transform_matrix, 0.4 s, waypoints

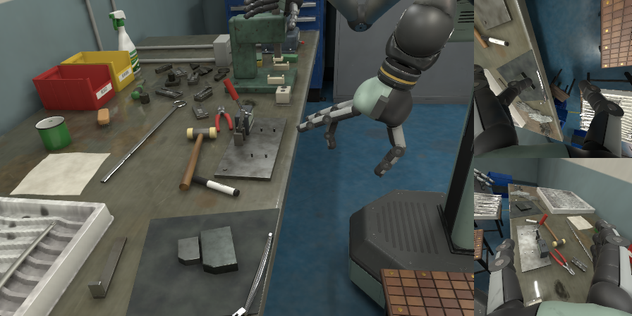R 542 15 300, 40 88 -26, 90 -32 30, 126, tips 0 -75 145, 23 74 147, 0 74 147, -23 74 147. L 307 542 174, 36 0 -93, -90 28 -34, 77, tips 0 53 145, 23 -102 129, 0 -42 144, -23 -102 129. Camera 341 1157 559, 25 -81 -53, -97 -23 -10
right matrix: -0.175 0.898 0.403 0.542 0.357 -0.324 0.876 0.015 0.918 0.297 -0.264 0.300; gripper: 0.126; thumb: 0.000 -0.075 0.145; index: 0.023 0.074 0.147; middle: 0.000 0.074 0.147; ring: -0.023 0.074 0.147
left matrix: -0.258 -0.898 0.357 0.307 -0.961 0.278 0.005 0.542 -0.103 -0.342 -0.934 0.174; gripper: 0.077; thumb: 0.000 0.053 0.145; index: 0.023 -0.102 0.129; middle: 0.000 -0.042 0.144; ring: -0.023 -0.102 0.129

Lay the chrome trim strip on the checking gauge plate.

right matrix: -0.176 0.898 0.403 0.542 0.356 -0.324 0.877 0.015 0.918 0.297 -0.263 0.300
left matrix: -0.680 -0.653 0.334 0.333 -0.672 0.737 0.074 0.577 -0.294 -0.174 -0.940 0.163; gripper: 0.048; thumb: 0.000 0.040 0.137; middle: 0.000 -0.024 0.130
